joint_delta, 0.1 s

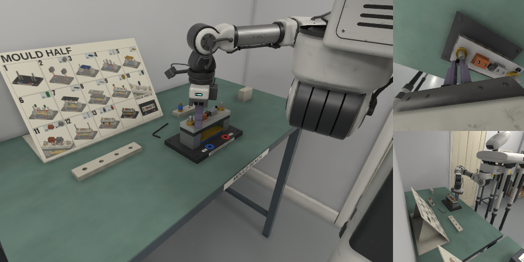R joints 76 99 -84 140 -79 86 24, 547 -24 99, 0 1 -100, 65 -76 0, 9. Torso joints 673. Base. Camera 137 403 418, 60 -62 -51, -70 -71 4

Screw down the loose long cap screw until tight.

R496523493503508479720492 B500500500
